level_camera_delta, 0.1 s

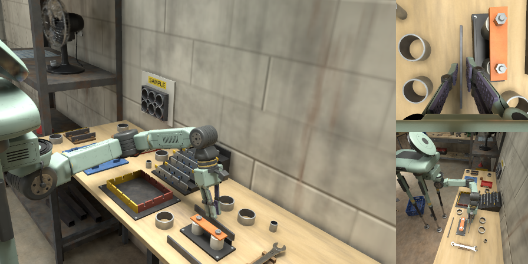R 101 643 926, 21 94 -26, -78 0 -63, 17. Camera 697, 3 37 93, 100 -7 0

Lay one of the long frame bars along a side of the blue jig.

R501517500500500500500
